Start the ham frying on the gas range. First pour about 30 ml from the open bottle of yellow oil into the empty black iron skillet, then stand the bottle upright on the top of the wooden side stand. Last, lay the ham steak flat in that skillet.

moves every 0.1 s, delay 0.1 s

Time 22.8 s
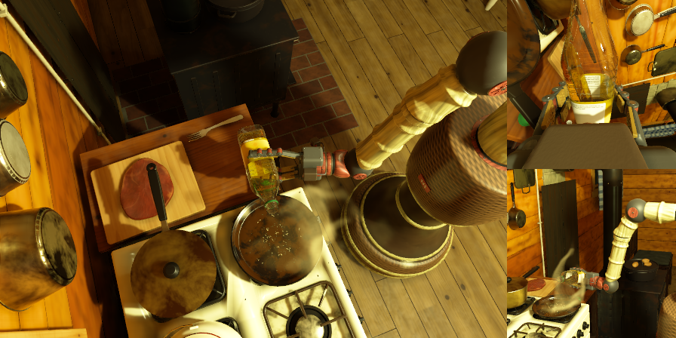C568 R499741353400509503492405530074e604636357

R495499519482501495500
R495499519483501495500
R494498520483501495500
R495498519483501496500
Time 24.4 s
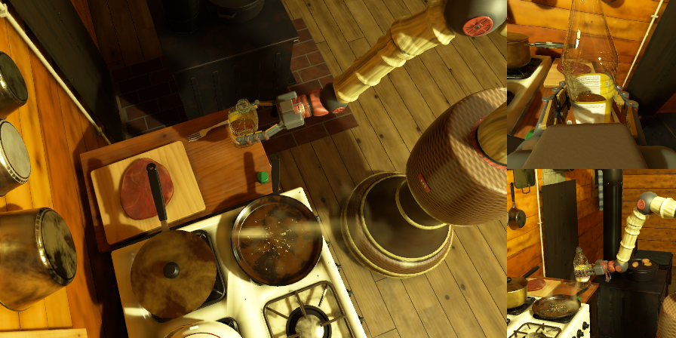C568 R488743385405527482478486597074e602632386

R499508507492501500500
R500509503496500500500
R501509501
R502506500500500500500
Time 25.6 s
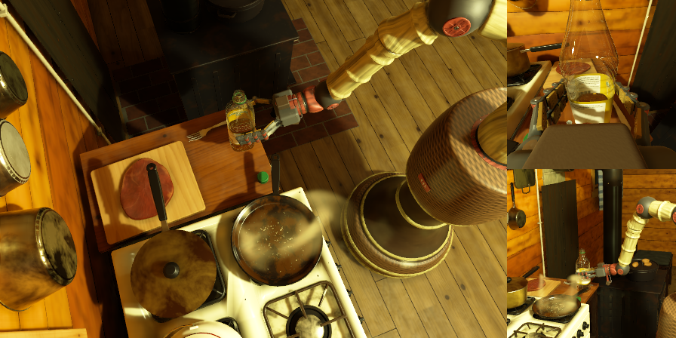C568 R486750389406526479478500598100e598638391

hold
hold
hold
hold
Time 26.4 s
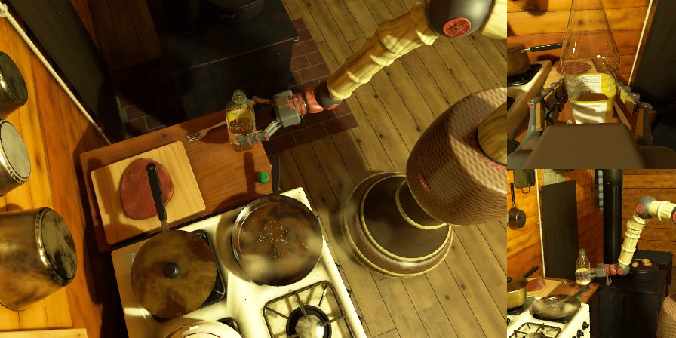C568 R487750389406526479478500598100e598638391

hold
hold
R506497501
R512495502
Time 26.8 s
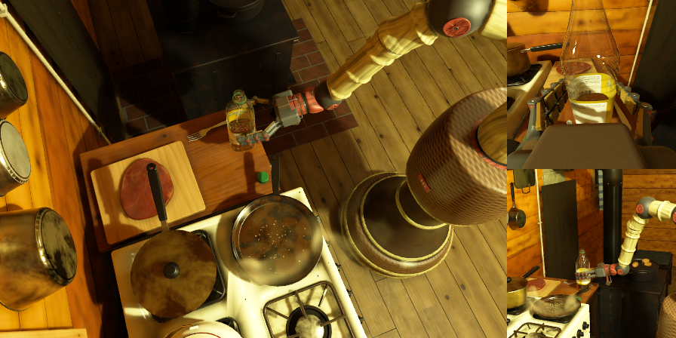C568 R487750389406526479478500598100e598638391

R521493504
R529491505
R535489505
R537488502500501500460
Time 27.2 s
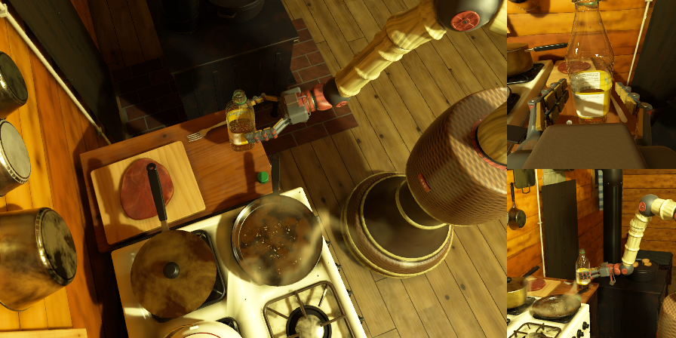C568 R494748390406526479478500598100e602634392

R531489494499502499460
R523490482498502498460
R512491468497503497500
R505492458496505496460
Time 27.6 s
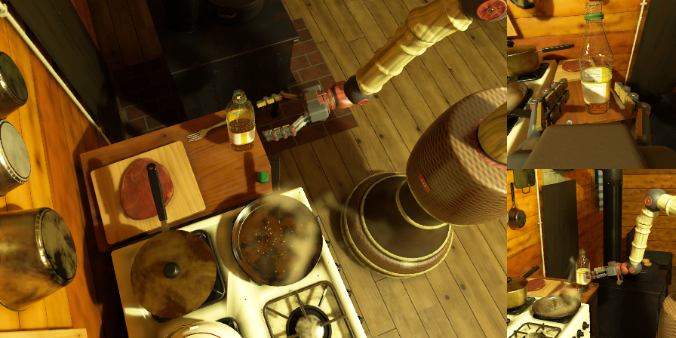C568 R508743387406528481481503598092e610626387

R500492451496506495460
R498492449496506495460
R495492452496505495460
R491494457495505495460
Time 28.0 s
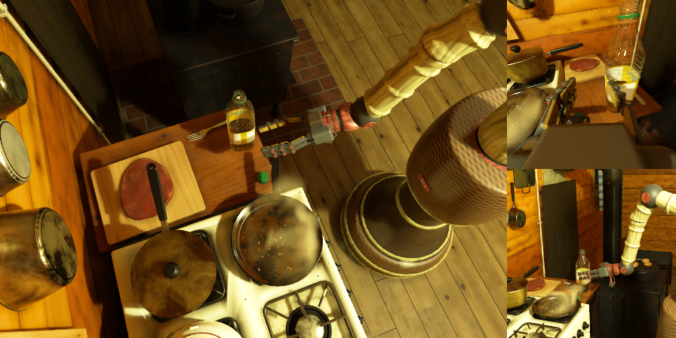C568 R507741369406532487489508599061e612621375

R481496467494505495461
R472499478493505495500
R460501489491505496500
R454503496491505496500
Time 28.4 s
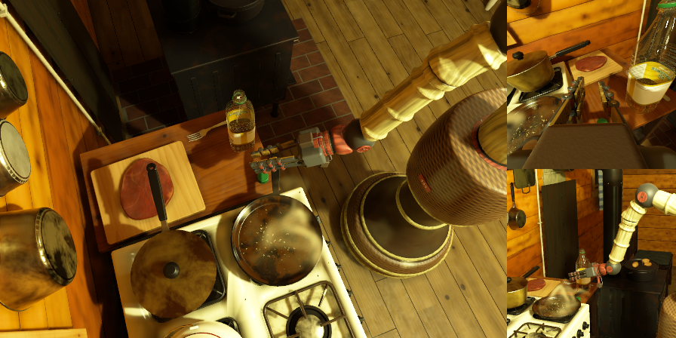C568 R497740353408539492499519598021e608621363

R451504500491504496500
R452505500491504497500
R455508500493503498500
R458511499496502498500
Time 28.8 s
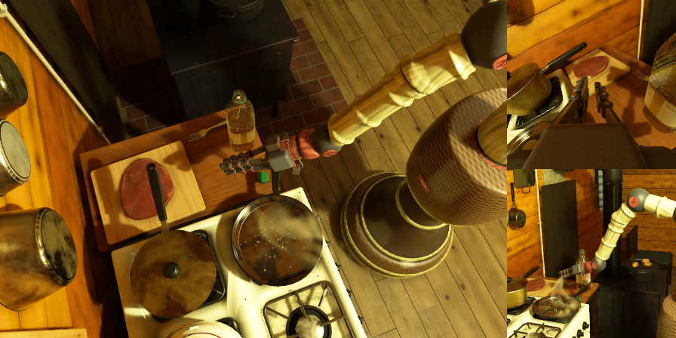C568 R476743352410543493507531595013e598629363

R460514499498501499500
R461516498
R462518498
R463517498
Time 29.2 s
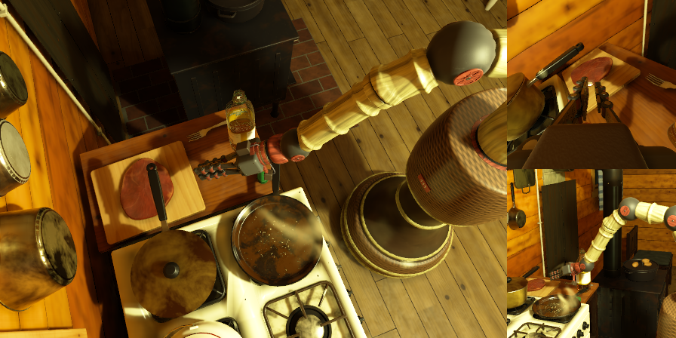C568 R461750351411544493509534594013e590638362

R468516498
R472512499
R481508500
R489504501
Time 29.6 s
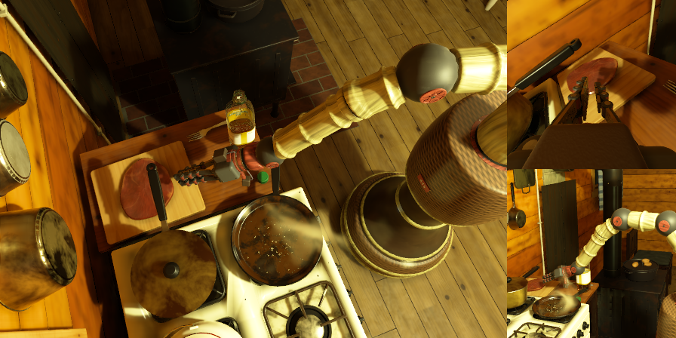C568 R446757350411544493509534594013e581650361

R496500501
hold
R501498500
hold
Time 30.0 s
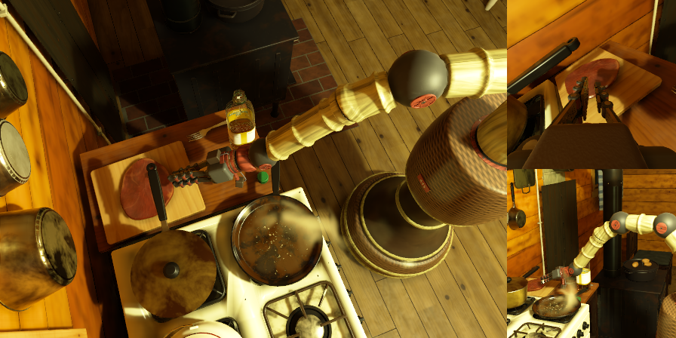C568 R442759350411544493509534594013e579653361

hold
hold
R501497501
hold
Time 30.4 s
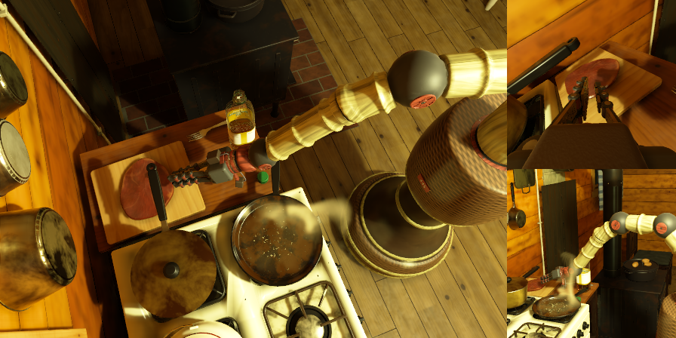C568 R442759350410544493509534594013e579654361

hold
R501498500
hold
hold
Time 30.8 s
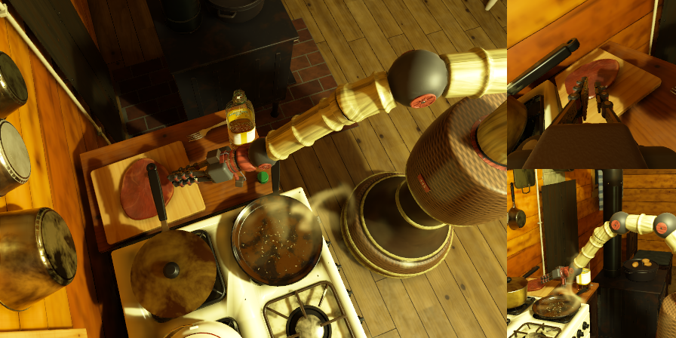C568 R442759350410544493509534594013e579654361

hold
hold
hold
hold
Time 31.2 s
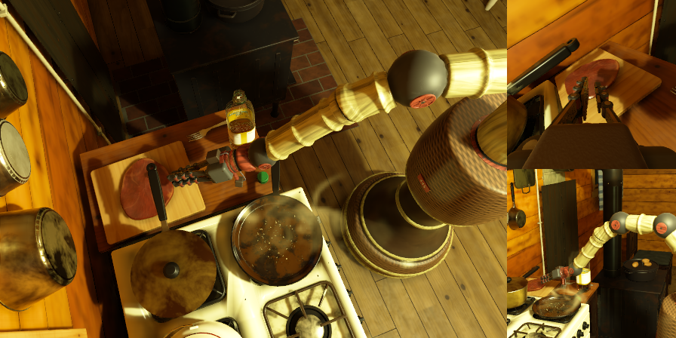C568 R442759350410544493509534594013e579654361

hold
hold
hold
hold
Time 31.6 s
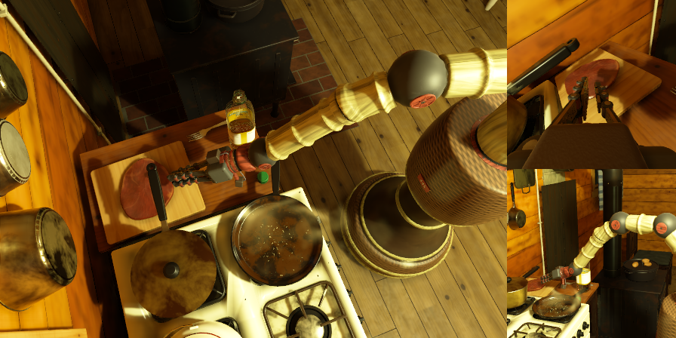C568 R442759350410544493509534594013e579654361

hold
hold
hold
hold
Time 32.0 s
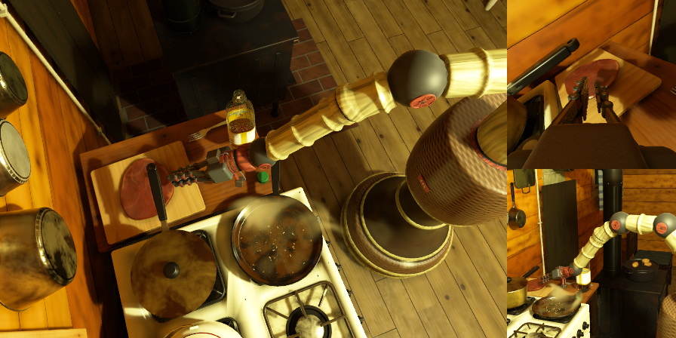C568 R442759350410544493509534594013e579654361

hold
hold
hold
hold
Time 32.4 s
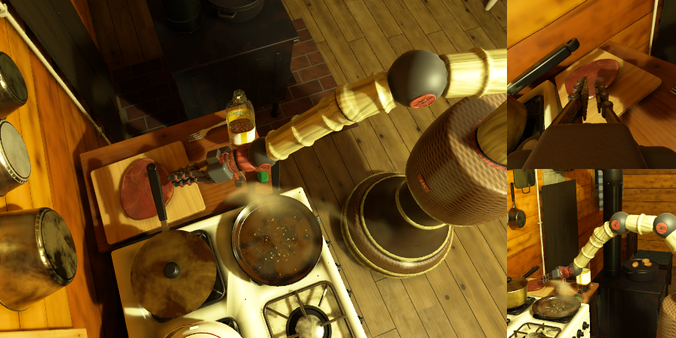C568 R442759350410544493509534594013e579654361

hold
hold
hold
hold
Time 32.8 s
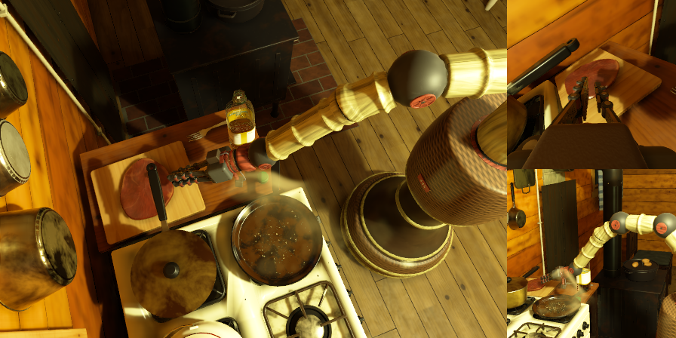C568 R442759350410544493509534594013e579654361

hold
hold
hold
hold
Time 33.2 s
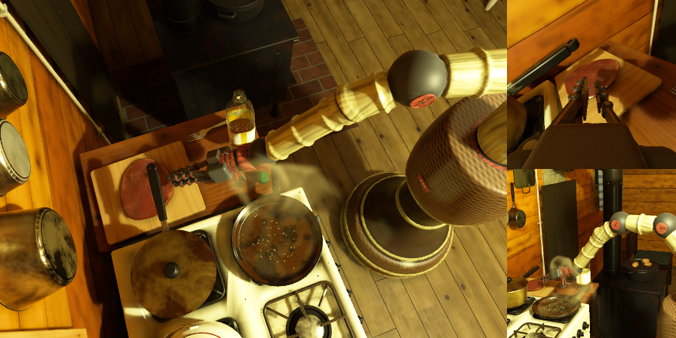C568 R442759350410544493509534594013e579654361

hold
hold
hold
hold
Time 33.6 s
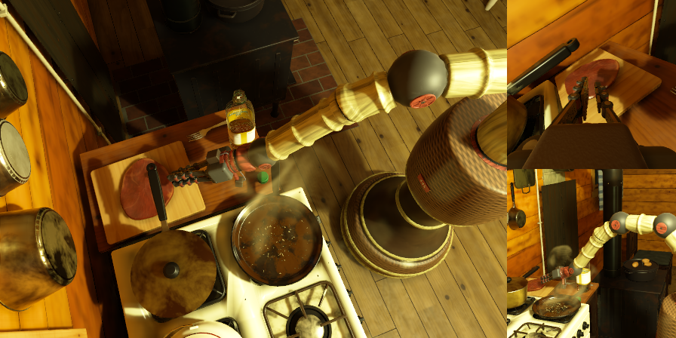C568 R442759350410544493509534594013e579654361

hold
hold
hold
hold
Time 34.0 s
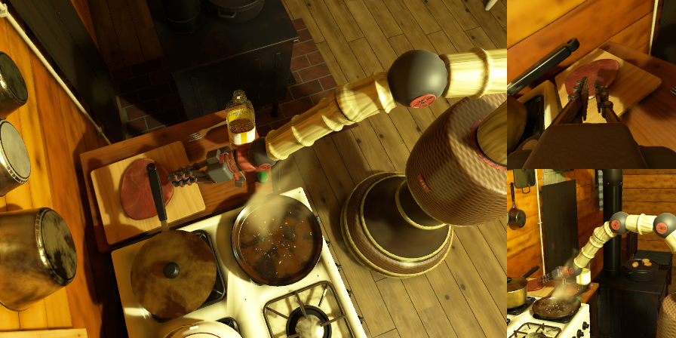C568 R442759350410544493509534594013e579654361

hold
hold
hold
hold
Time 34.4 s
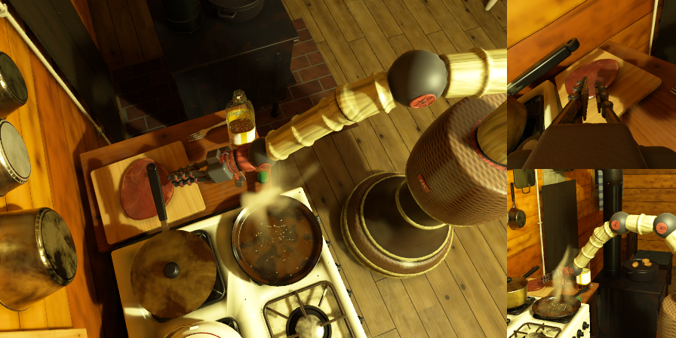C568 R442759350410544493509534594013e579654361

hold
hold
hold
hold
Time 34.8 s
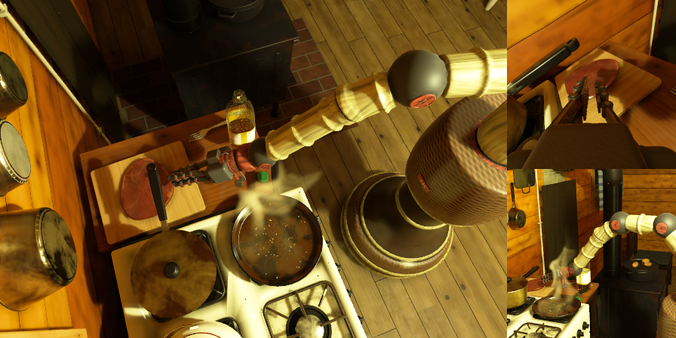C568 R442759350410544493509534594013e579654361

hold
hold
hold
hold
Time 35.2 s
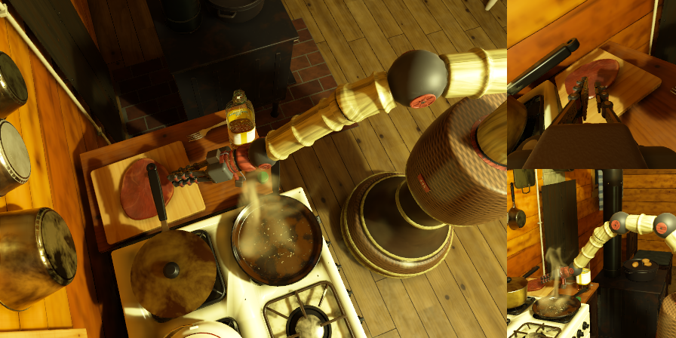C568 R442759350410544493509534594013e579654361

hold
hold
hold
hold
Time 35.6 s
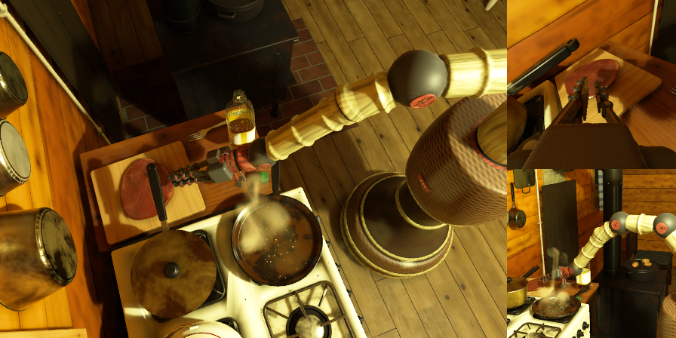C568 R442759350410544493509534594013e579654361

hold
hold
hold
hold
